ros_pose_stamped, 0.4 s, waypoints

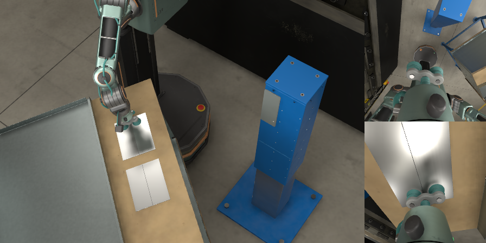R 372 -529 1078, 12 16 -98, -59 -78 -20, 0. L 458 128 1422, 0 0 -100, 0 -100 0, 40. Camera 1238 -1261 2709, -37 43 -82, 79 61 -3
right_pose: {position: {x: 0.3723, y: -0.5287, z: 1.0780}, orientation: {x: -0.944, y: 0.316, z: -0.030, w: 0.094}}
right_gripper: {position: 0.0000}
left_pose: {position: {x: 0.4584, y: 0.1283, z: 1.4221}, orientation: {x: -1.000, y: 0.000, z: 0.000, w: 0.000}}
left_gripper: {position: 0.0400}

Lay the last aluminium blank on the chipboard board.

right_pose: {position: {x: 0.3730, y: -0.5282, z: 1.0769}, orientation: {x: -0.943, y: 0.316, z: -0.027, w: 0.096}}
right_gripper: {position: 0.0400}
left_pose: {position: {x: 0.4590, y: 0.1284, z: 1.4219}, orientation: {x: -1.000, y: 0.000, z: 0.000, w: 0.000}}
